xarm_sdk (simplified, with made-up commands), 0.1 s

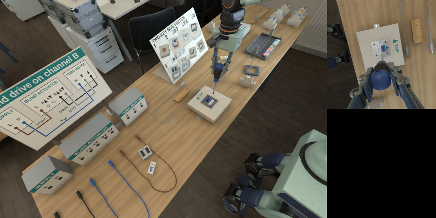R 502 -93 246, -2 5 -100, 100 7 -1, 31. Base. Camera 284 413 743, 45 -34 -83, -72 -68 -12
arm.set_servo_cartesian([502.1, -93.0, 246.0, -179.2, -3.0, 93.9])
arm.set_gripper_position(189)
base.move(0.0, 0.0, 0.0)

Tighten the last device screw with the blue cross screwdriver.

arm.set_servo_cartesian([501.6, -93.4, 232.5, -179.1, -3.8, 95.2])
arm.set_gripper_position(155)
base.move(0.0, -0.1, 0.0)
